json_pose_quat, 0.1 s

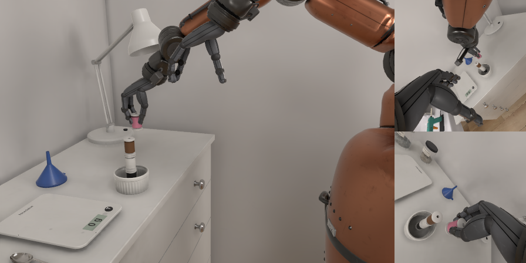R 674 -65 977, 0 -1 -100, 100 0 0, 10, tips 13 28 105, 18 49 105, 3 52 106, -11 44 102. L 475 38 1109, 0 0 -100, -100 0 0, 81, tips 13 10 103, 18 -89 104, 3 -89 105, -11 -90 102. Camera 264 737 1230, 28 -91 -31, -96 -29 -1
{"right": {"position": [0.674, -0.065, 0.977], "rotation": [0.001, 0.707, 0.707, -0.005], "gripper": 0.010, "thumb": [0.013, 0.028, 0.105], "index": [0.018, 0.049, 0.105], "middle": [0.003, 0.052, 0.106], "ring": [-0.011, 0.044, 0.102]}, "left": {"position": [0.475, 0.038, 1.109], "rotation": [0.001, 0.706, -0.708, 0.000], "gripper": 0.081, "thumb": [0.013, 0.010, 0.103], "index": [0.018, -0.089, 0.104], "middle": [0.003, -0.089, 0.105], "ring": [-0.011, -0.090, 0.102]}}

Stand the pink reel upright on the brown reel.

{"right": {"position": [0.678, -0.036, 0.977], "gripper": 0.000, "thumb": [0.013, 0.032, 0.103], "index": [0.017, 0.048, 0.105], "middle": [0.004, 0.048, 0.104]}}
